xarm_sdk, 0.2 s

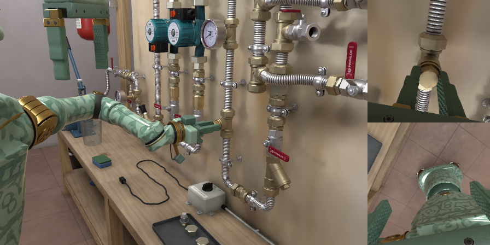R 410 40 618, 0 0 -100, 0 -100 0, 110. L 537 569 365, 71 70 0, -70 71 9, 24. Camera 697 -436 687, -24 93 -29, 97 25 0
right.set_servo_cartesian([410.1, 40.2, 618.2, -180.0, 0.2, 0.1])
right.set_gripper_position(850)
left.set_servo_cartesian([536.9, 569.5, 365.3, 92.0, 85.0, 136.5])
left.set_gripper_position(184)

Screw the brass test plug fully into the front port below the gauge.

right.set_servo_cartesian([409.9, 40.7, 618.3, -180.0, 0.2, 0.1])
left.set_servo_cartesian([536.4, 570.3, 365.6, 90.7, 62.4, 135.2])
left.set_gripper_position(108)
